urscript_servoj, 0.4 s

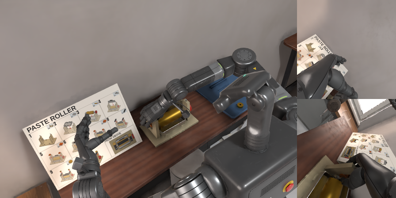R joints 107 13 -97 97 82 -44 -8, 475 127 87, 39 1 -92, -3 100 0, 29, tips 14 25 125, 21 69 126, 4 70 125, -12 64 121, -28 66 110. L joints 37 38 53 129 87 -91 87, 355 367 360, 47 -88 7, -88 -47 -3, 96, tips 15 12 123, 21 -106 124, 4 -106 125, -13 -107 122, -28 -104 102. Torso joints 225. Base. Camera -253 456 1002, 66 -30 -69, -51 -85 -11
servoj([1.8719, 0.2279, -1.6952, 1.6955, 1.4388, -0.7760, -0.1479]) # right
rq_move(178) # right
set_thumb([0.014, 0.025, 0.125]) # right
set_index([0.021, 0.069, 0.126]) # right
set_middle([0.004, 0.070, 0.125]) # right
set_ring([-0.012, 0.064, 0.121]) # right
set_little([-0.028, 0.066, 0.110]) # right
servoj([0.6442, 0.6601, 0.9330, 2.2532, 1.5129, -1.5965, 1.5132]) # left
rq_move(0) # left
set_thumb([0.015, 0.012, 0.123]) # left
set_index([0.021, -0.106, 0.124]) # left
set_middle([0.004, -0.106, 0.125]) # left
set_ring([-0.013, -0.107, 0.122]) # left
set_little([-0.028, -0.104, 0.102]) # left
set_torso([0.225])
set_base([0.000, 0.000, 0.0000])

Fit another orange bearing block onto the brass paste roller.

servoj([1.9717, 0.2315, -1.6176, 1.6545, 1.5974, -0.8602, -0.2252]) # right
rq_move(173) # right
set_thumb([0.015, 0.023, 0.125]) # right
set_ring([-0.012, 0.069, 0.121]) # right
set_little([-0.028, 0.072, 0.110]) # right
servoj([0.6439, 0.6598, 0.9341, 2.2536, 1.5134, -1.5971, 1.5131]) # left
set_base([0.000, 0.000, -0.0005])
